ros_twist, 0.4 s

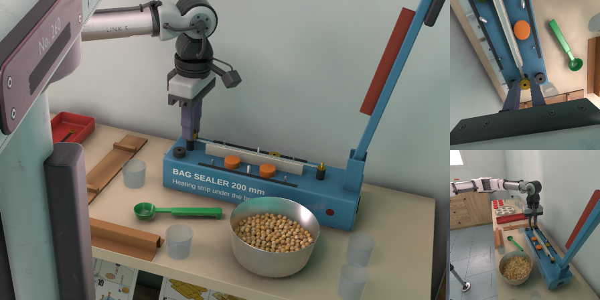R 740 -240 113, 0 0 -100, -94 33 0, 20. Base. Camera -300 -310 710, 85 0 -52, 4 -100 7

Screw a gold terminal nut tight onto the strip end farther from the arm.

twist: {linear: {x: 0.000, y: 0.000, z: 0.000}, angular: {x: 0.00, y: 0.01, z: -2.10}}
gripper: {position: 0.009}
cmd_vel: {linear: {x: 0.000, y: 0.000}, angular: {z: 0.000}}
